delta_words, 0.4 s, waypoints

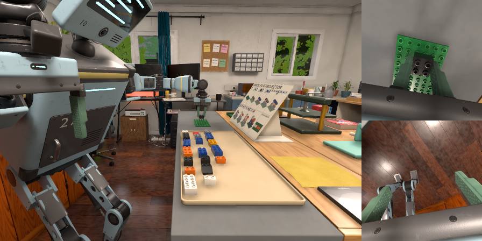R -203 95 243, 0 100 0, -41 0 -91, 110. L 143 252 1172, -1 100 -2, 100 1 0, 30. Base. Camera 1097, 0 24 97, 100 -1 0

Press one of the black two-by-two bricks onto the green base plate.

R right 0 tipaway 0 L left 3 down 13 away 1 tipaway 1 close 30
